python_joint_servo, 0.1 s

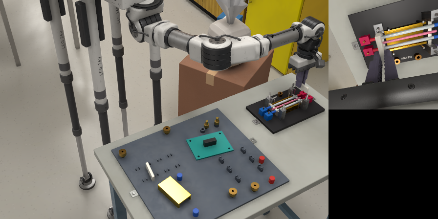R joints 9 99 -91 85 95 -90 90, 736 313 95, 6 -2 -100, -26 -97 0, 7. Torso joints 667. Base. Camera 1258 -885 1038, -54 52 -66, 70 72 0
arm.servo_j([0.159, 1.731, -1.596, 1.475, 1.667, -1.566, 1.575])
arm.gripper.move(0.007)
torso.move(0.667)
base.move(0.000, 0.000, 0.000)

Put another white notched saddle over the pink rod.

arm.servo_j([0.158, 1.706, -1.609, 1.483, 1.641, -1.546, 1.582])
arm.gripper.move(0.000)
